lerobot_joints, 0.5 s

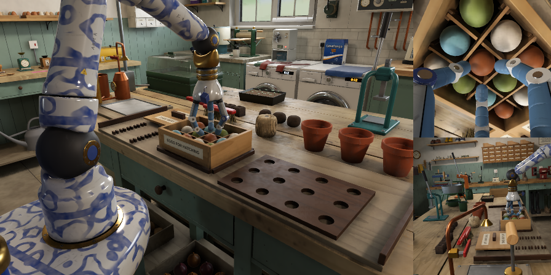R joints -10 15 -25 108 5 58 -99, 460 -94 89, -1 -4 -100, 13 99 -4, 36, tips 0 -26 146, 24 14 147, -22 12 146. Torso joints 483. Base. Camera -272 -478 386, 82 44 -36, 47 -88 -2
{"j1.pos": -9.6, "j2.pos": 15.1, "j3.pos": -24.9, "j4.pos": 108.2, "j5.pos": 4.7, "j6.pos": 57.8, "j7.pos": -99.5, "grip.pos": 26, "thumb_x.pos": 0.0, "thumb_y.pos": -25.9, "thumb_z.pos": 146.2, "index_x.pos": 24.4, "index_y.pos": 13.6, "index_z.pos": 146.6, "middle_x.pos": -21.6, "middle_y.pos": 12.2, "middle_z.pos": 146.2, "t1.pos": 483.3, "forward.pos": 0.0, "left.pos": 0.0, "turn_left.pos": 0.0}

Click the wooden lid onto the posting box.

{"j1.pos": -9.7, "j2.pos": 14.0, "j3.pos": -24.9, "j4.pos": 106.5, "j5.pos": 3.9, "j6.pos": 60.6, "j7.pos": -98.9, "grip.pos": 27, "thumb_x.pos": 0.0, "thumb_y.pos": -26.9, "thumb_z.pos": 146.2, "index_x.pos": 23.4, "index_y.pos": 13.6, "index_z.pos": 146.6, "middle_x.pos": -24.2, "middle_y.pos": 13.0, "middle_z.pos": 146.3, "t1.pos": 483.3, "forward.pos": 0.0, "left.pos": 0.1, "turn_left.pos": 0.0}
